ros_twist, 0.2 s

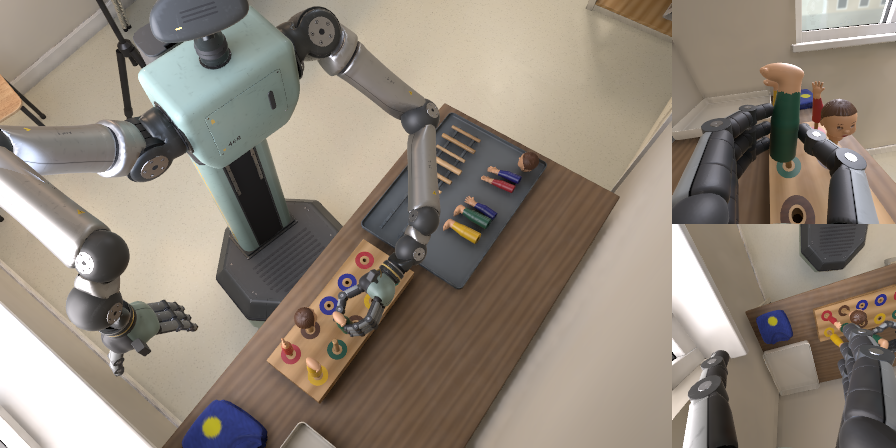R 431 -441 463, 0 0 -100, 0 100 0, 126, tips 0 -75 145, 23 74 147, 0 74 147, -23 74 147. L 568 -103 180, 10 -98 -15, -98 -8 -16, 26, tips 0 23 145, 23 -20 146, 0 -21 147, -23 -22 146. Base. Camera 882 -292 1454, -37 24 -90, 64 76 -6

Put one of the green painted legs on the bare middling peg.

right_twist: {linear: {x: -0.001, y: -0.002, z: 0.000}, angular: {x: 0.00, y: 0.00, z: 0.00}}
right_gripper: {position: 0.126}
right_thumb: {thumb_x: 0.000, thumb_y: 0.000, thumb_z: 0.000}
right_index: {index_x: 0.000, index_y: 0.000, index_z: 0.000}
right_middle: {middle_x: 0.000, middle_y: 0.000, middle_z: 0.000}
right_ring: {ring_x: 0.000, ring_y: 0.000, ring_z: 0.000}
left_twist: {linear: {x: 0.008, y: -0.105, z: -0.006}, angular: {x: -0.43, y: 0.30, z: 0.34}}
left_gripper: {position: 0.011}
left_thumb: {thumb_x: 0.000, thumb_y: 0.000, thumb_z: 0.000}
left_index: {index_x: 0.000, index_y: 0.000, index_z: 0.000}
left_middle: {middle_x: 0.000, middle_y: 0.000, middle_z: 0.000}
left_ring: {ring_x: 0.000, ring_y: 0.000, ring_z: 0.000}
cmd_vel: {linear: {x: 0.000, y: 0.000}, angular: {z: 0.00}}
